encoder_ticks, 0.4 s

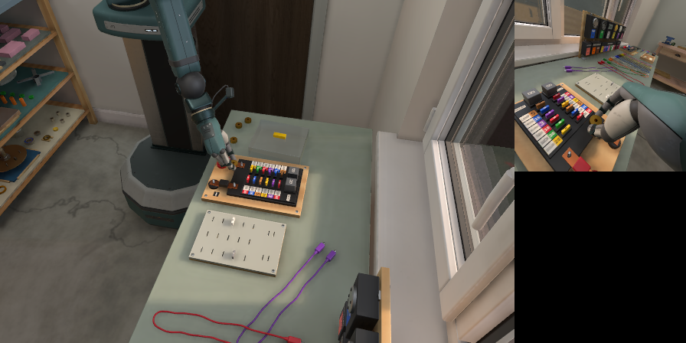R joints -43 55 103 -22 38, 489 441 792, -10 41 -90, 97 23 0, 8, tips 15 30 124, 15 62 125, 7 45 63. Torso joints 645. Base. Camera 1184 658 1533, -67 -14 -73, -20 98 -1
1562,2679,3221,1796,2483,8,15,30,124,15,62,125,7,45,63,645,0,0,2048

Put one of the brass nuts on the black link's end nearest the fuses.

1586,2699,3165,1831,2478,0,15,37,123,16,56,123,7,45,63,645,0,0,2048
